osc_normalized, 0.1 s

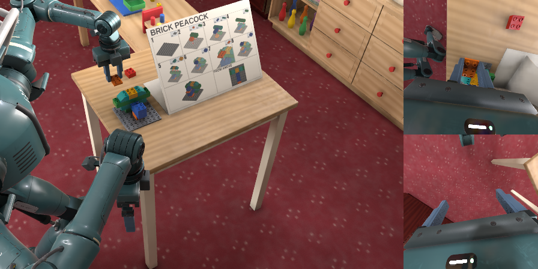R 382 -167 213, 0 0 -100, 0 100 0, 110. L 288 417 114, 0 1 -100, 88 47 0, 31. Base. Camera 462 -736 1077, 8 67 -74, 100 -6 6

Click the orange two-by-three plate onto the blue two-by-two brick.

[0.000, 0.000, 0.000, 0.000, 0.000, 0.000, -1.00, 0.085, -0.112, 0.010, 0.006, -0.001, 0.005, 0.99, 0.000, 0.000, 0.000]
